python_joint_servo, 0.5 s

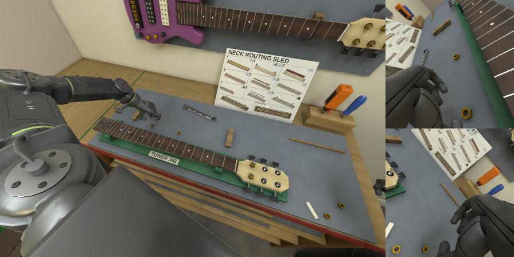R joints 89 85 -99 118 81 -44 8, 461 -318 184, 0 0 -100, 88 48 0, 18, tips 14 18 90, 14 61 91, 5 36 62, -8 34 55, -18 33 50. L joints 81 83 -116 78 144 -48 -94, 411 479 53, 0 -1 -100, -54 84 -1, 27, tips 13 -12 90, 13 -67 91, 6 -37 62, -9 -34 55, -18 -33 50. Torso joints 854. Base. Head 33 52. Camera 115 43 617, 51 34 -79, 55 -84 0
right.servo_j([1.550, 1.480, -1.729, 2.067, 1.405, -0.770, 0.132])
right.gripper.move(0.018)
right.move_thumb(0.014, 0.018, 0.090)
right.move_index(0.014, 0.061, 0.091)
right.move_middle(0.005, 0.036, 0.062)
right.move_ring(-0.008, 0.034, 0.055)
right.move_little(-0.018, 0.033, 0.050)
left.servo_j([1.407, 1.451, -2.017, 1.370, 2.510, -0.837, -1.636])
left.gripper.move(0.027)
left.move_thumb(0.013, -0.012, 0.090)
left.move_index(0.013, -0.067, 0.091)
left.move_middle(0.006, -0.037, 0.062)
left.move_ring(-0.009, -0.034, 0.055)
left.move_little(-0.018, -0.033, 0.050)
torso.move(0.854)
base.move(0.000, 0.000, 0.000)
head.move(0.583, 0.909)

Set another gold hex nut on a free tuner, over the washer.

right.gripper.move(0.019)
right.move_little(-0.018, 0.033, 0.049)
left.servo_j([1.360, 1.419, -2.018, 1.323, 2.561, -0.827, -1.701])
left.gripper.move(0.028)
left.move_middle(0.006, -0.037, 0.061)
left.move_little(-0.017, -0.032, 0.049)
